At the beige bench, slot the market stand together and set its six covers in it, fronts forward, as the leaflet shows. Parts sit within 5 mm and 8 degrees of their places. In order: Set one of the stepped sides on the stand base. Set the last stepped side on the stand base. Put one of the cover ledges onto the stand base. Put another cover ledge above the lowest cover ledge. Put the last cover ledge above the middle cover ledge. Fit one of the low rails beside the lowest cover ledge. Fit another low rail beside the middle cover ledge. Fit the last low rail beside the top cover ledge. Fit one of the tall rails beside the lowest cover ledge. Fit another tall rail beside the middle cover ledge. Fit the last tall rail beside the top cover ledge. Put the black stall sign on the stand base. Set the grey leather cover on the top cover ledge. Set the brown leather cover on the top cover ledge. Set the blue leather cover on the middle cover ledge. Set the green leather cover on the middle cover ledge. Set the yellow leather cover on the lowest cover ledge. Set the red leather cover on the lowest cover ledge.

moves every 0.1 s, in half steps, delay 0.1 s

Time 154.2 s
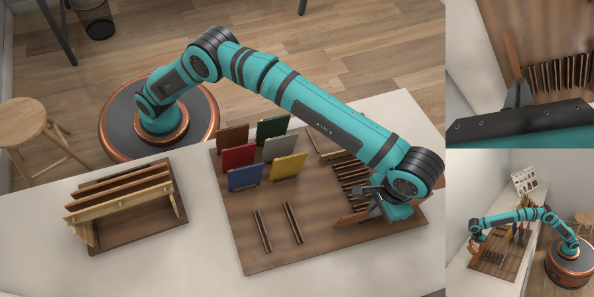C560 R591709321500600500476500597005

R455366499
R429374499
R404388498500498500500
R387404497
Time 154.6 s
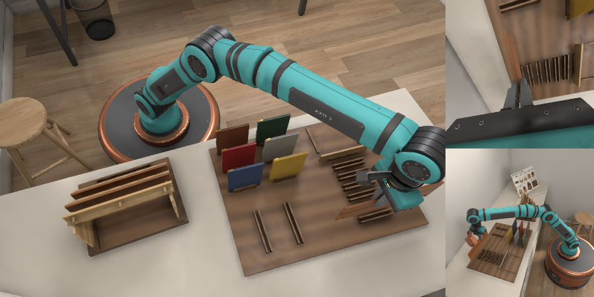C560 R586692320500600500476500597005

R372422496
R364434495500498500500
R360444495
R355452495500498500500
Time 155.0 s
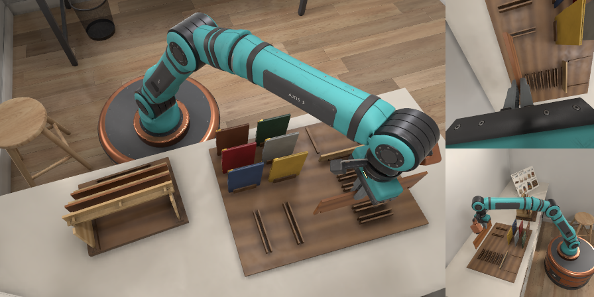C560 R568678320500600500475500597005

R353460495500498500500
R353466495
R351470494500498500500
R351472494
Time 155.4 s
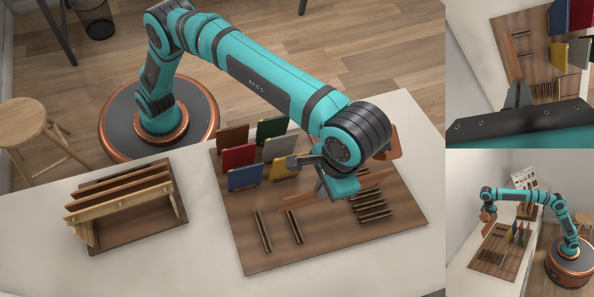C560 R542671318500600500473500596005

R351474496500498500500
R351478496500498500500
R351480496499496502500
R351480496
